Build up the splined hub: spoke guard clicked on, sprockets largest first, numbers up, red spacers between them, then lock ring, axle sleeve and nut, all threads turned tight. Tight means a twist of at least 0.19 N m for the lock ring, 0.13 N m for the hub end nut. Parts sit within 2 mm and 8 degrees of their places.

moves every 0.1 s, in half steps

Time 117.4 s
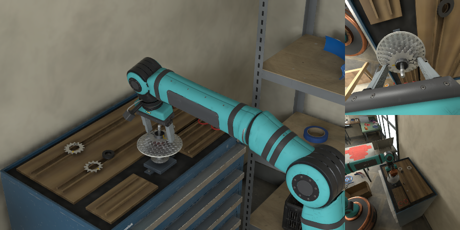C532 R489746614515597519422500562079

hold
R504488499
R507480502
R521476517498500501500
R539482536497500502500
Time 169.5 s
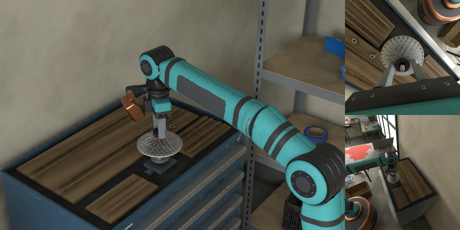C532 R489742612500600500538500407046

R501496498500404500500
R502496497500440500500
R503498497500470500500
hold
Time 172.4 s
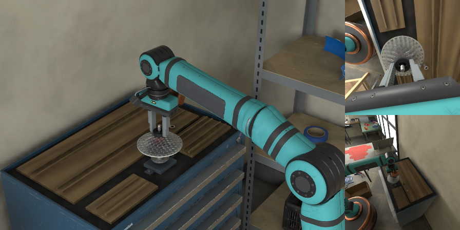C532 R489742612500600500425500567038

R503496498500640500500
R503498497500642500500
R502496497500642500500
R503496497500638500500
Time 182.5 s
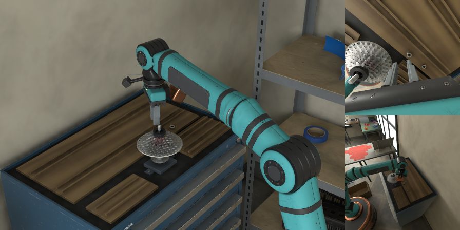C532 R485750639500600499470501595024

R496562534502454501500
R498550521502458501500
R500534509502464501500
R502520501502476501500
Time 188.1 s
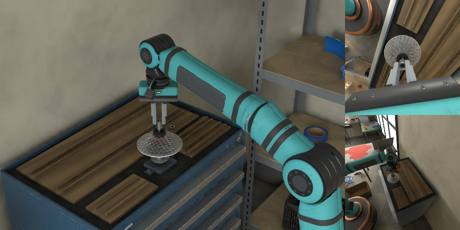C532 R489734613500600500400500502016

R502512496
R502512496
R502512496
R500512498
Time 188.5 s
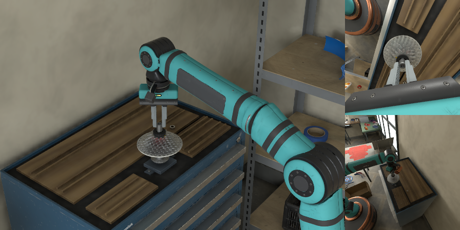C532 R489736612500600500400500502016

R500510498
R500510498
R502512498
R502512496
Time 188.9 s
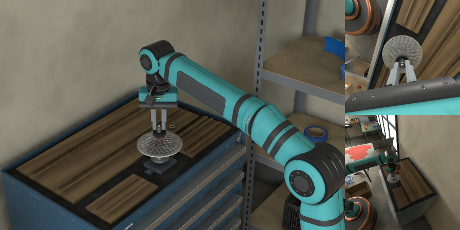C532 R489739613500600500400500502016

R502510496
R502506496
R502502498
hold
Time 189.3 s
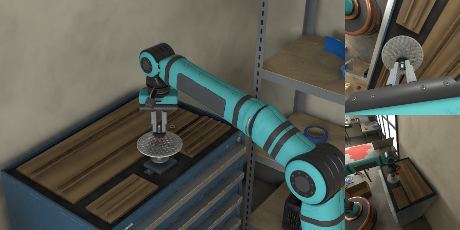C532 R489741612500600500400500502016

hold
R502498498500500500510
hold
hold
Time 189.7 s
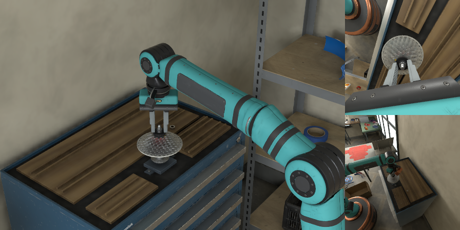C532 R489741613500600500400500502026

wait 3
R500488498
R502480500
R504478516500492500500
R509484534500484500500
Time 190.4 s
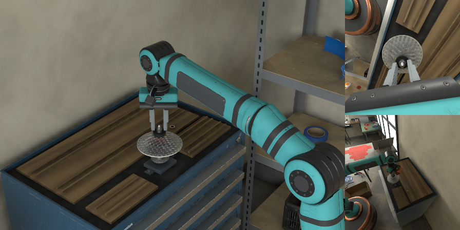C532 R489739613500600500400500501026

R514498560500472500500
R518510580500464500497
R520526597500458500500
R522534605502454500500
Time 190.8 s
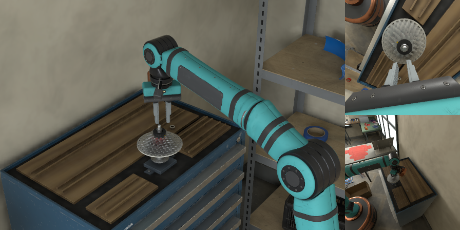C532 R491740625500600499402500482023

R523544610502454500500
R524548609502454500500
R522554606502454501500
R522558601500454500500
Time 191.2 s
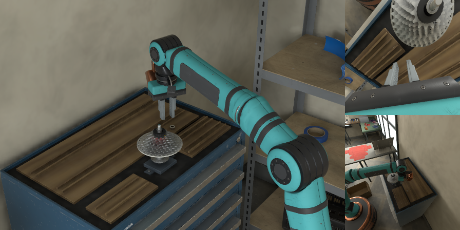C532 R495748644500600500410500457023

R519560589500454500500
R518560579500454500500
R512556558503454499500
R510550540503454500500
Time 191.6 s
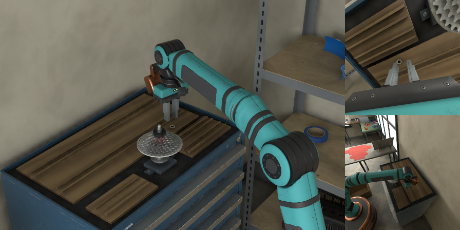C532 R497758658500600499424500435023

R507538519503460500500
R503526508500470500500
R501514501500482500500
hold
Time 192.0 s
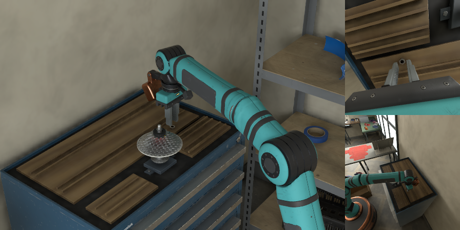C532 R498764661500600500439500421023

hold
hold
hold
R503504498
R503512498500502500500
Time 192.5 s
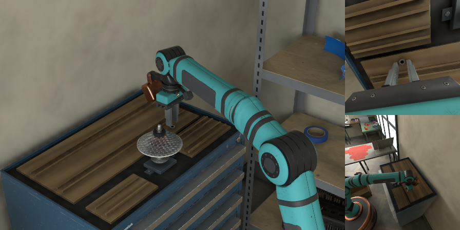C532 R498765661500600500440500420023

R503520498
R503522498
R502518496
R500512497501502502500
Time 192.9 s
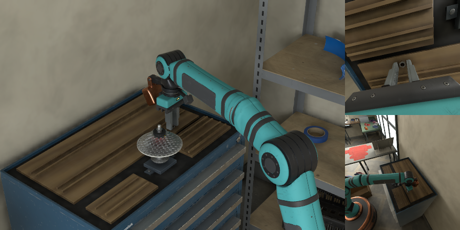C532 R498769661500600500439500421023

hold
hold
R503498498500500500500
hold
R503496498500500500477
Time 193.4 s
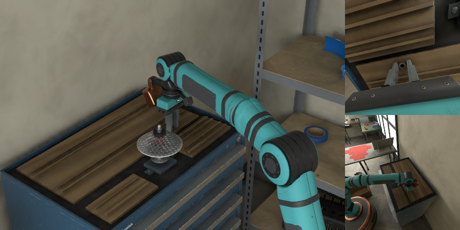C532 R498770661500600500438500421023

hold
R500496497
hold
R500496497
R502492499
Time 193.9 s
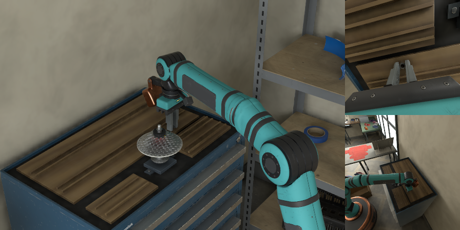C532 R498770661500600500438500421016

R500484497500496500500
R502474496500488500500
R500466490500476500500
R500458483500464500500
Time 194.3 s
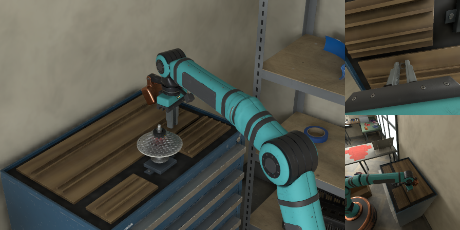C532 R498766660500600500445500416016

R497450471500456500500
R494444459500452500500
R492440450500450500500
R490440443500450500500
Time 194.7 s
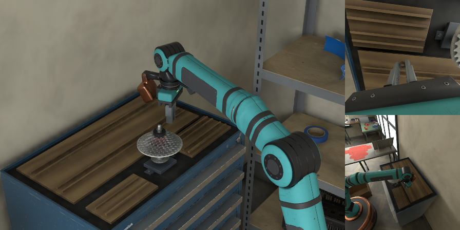C532 R497757654500600500470500405016

R491442438500450500500
R490444434500450500500
R489444433500450500500
R490446433500450500500
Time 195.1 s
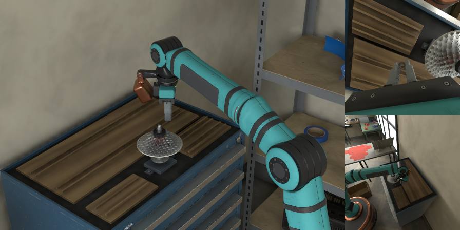C532 R495748644500600501498501400016

R489450432500450500500
R489450430500450500500
R489452429500450500500
R488454429498450500500
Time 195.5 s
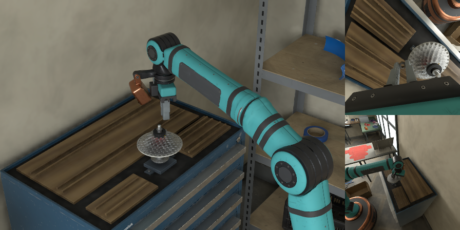C532 R493742634500600501524501403016

R489456427498450500500
R489460431500450500500
R490464433500450500500
R491468437500450500500
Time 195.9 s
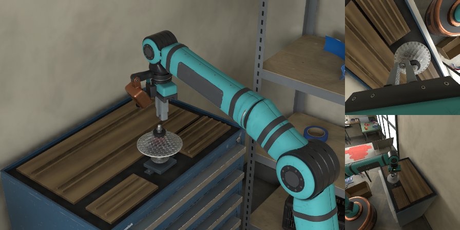C532 R491735621500600501554500416016

R491476444499450502500
R492482451499450502500
R494490459500450500500
R498500470500450500500
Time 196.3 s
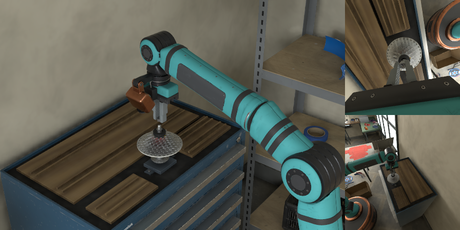C532 R489732614500600500576500435016

R496508481500454500500
R498508488500462500500
R500506493500474500500
hold
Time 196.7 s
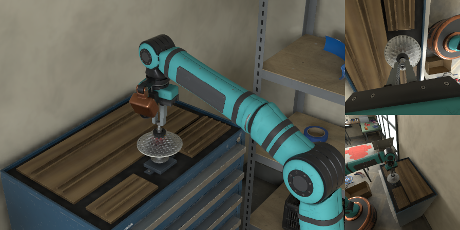C532 R489734612500600500587500451016

hold
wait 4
R504500498
R504504498
R504508498
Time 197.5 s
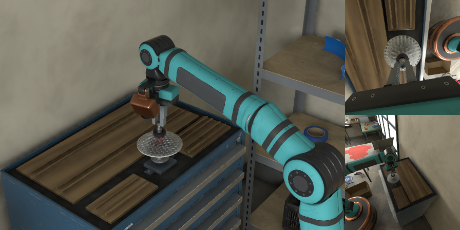C532 R489735612500600500588500453016

R501510497
R501510497
R501510497
R501508497
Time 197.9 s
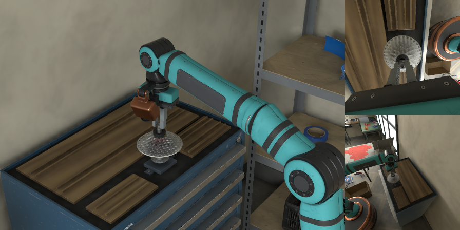C532 R489737612500600500588500453016

hold
hold
R503498496
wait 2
R503498496500522500500
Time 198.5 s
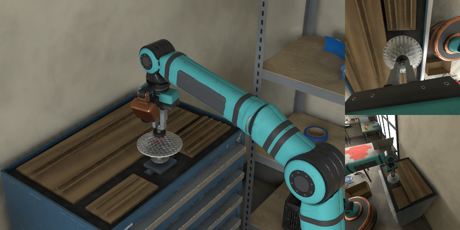C532 R489738613500600500588500452016

R503498496500550500500
R502498496500586500500
R502498496500612500500
R502498496500628500500
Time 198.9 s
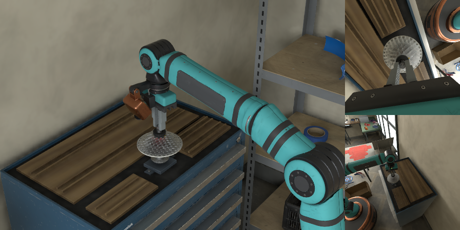C532 R489738613500600500556500417016

R503498497500634500500
R502498496500636500500
R501498496500636500500
R500498498500636500500
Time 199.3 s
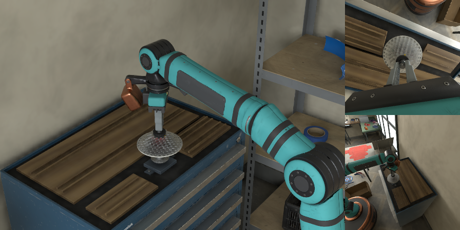C532 R489738612500600500481500402016

R502498498500636500500
R501498498501636502500
R501498497501636502500
R502498499500636500500
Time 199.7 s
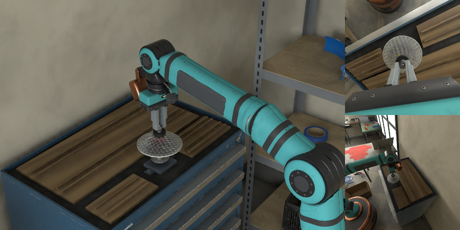C532 R489738612500600500417500444016

R501498498500636500500
R501498498500636500500
R503498499500636500500
R502498498500636500500
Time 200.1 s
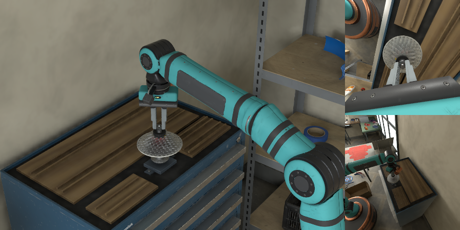C532 R489738612500600500402500518016

R502498498500636500500
R501498498500636500500
R504498498500636500500
R503498498500636500500
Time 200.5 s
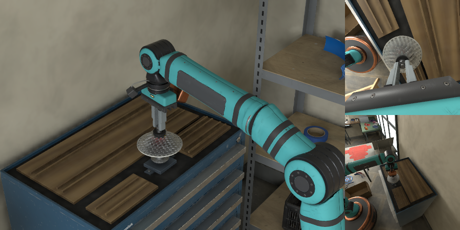C532 R489738612499600500435500576016

R503498497500636500500
R504498497500636500500
R503498497500634500500
R502498498500616500500
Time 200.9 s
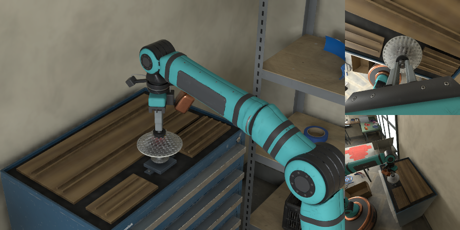C532 R489738613499600501508500600016

R504498498500594500500
R503498497500558500500
R503498497499530498500
hold
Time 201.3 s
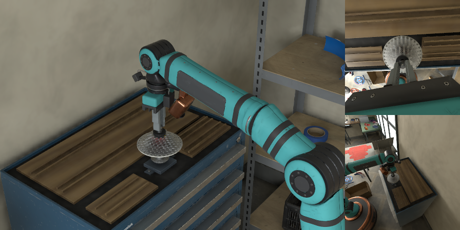C532 R489738613500600501548500588016

hold
hold
hold
R503498496500500500510
R503498496500500500509
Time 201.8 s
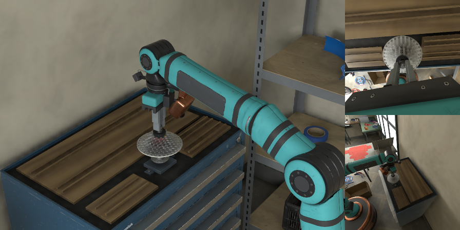C532 R489738613500600500549500587026

hold
hold
R502496499500486500500
R502496499500462500500
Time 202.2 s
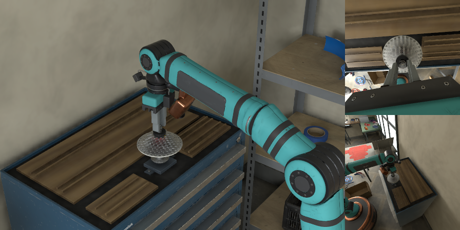C532 R489738612500600500549500587025

R502496499500430500500
R501498497500400500500
R501498496500378500500
R501498496500366500500
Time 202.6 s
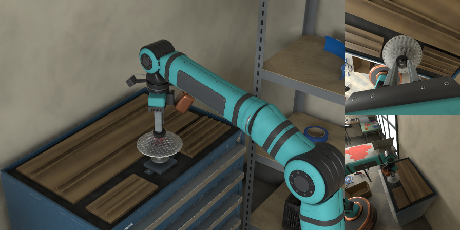C532 R489738613500600500501500600025

R502496496500362500500
R503496496502362500500
R503496497502362501500
R502496497502362501500
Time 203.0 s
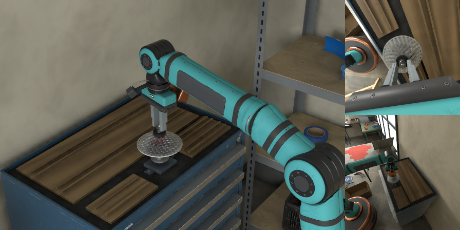C532 R489738612500600500429500571025

R501498499500360500500
R501498497500360500500
R501498497502360499500
R502496498502362500500
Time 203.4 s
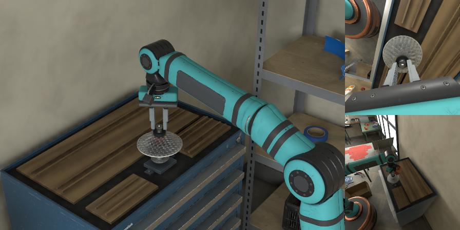C532 R489738613500600500400500498025

R502496498500362500500
R502496498500362500500
R501498498500360500500
R502496497500360500500
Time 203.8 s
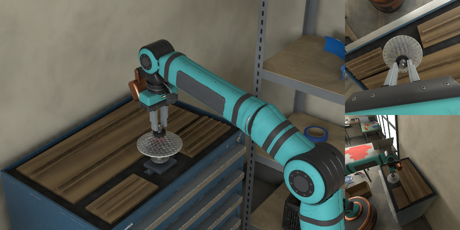C532 R489738613500600500432500427025

R502496496500360500500
R502498496500362500500
R501498497500362500500
R502498498500362500500
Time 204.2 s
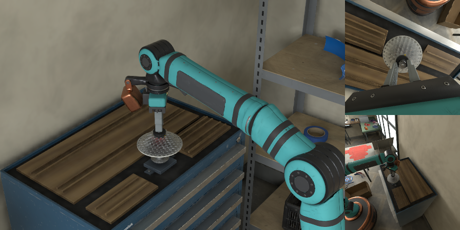C532 R489738612500600501505501400025

R502496498498362500500
R502496499498360500500
R501498498500360500500
R501498498500360500500
